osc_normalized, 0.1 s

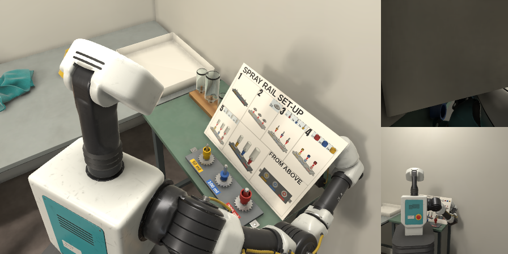R 609 -305 800, 59 7 -81, -4 100 5, 13, tips 15 26 124, 15 64 125, 7 43 71, -10 40 63, -21 39 57. Base. Camera -170 -297 1631, 61 32 -72, 47 -88 0

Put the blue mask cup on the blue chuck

[0.002, 0.000, 0.009, 0.000, 0.000, 0.000, 1.00, 0.000, 0.000, 0.000, 0.000, 0.000, 0.000, 0.000, 0.000, 0.000, 0.000, 0.000, 0.000, -0.002, 0.000, -0.010, 0.000, 0.000, 0.000]
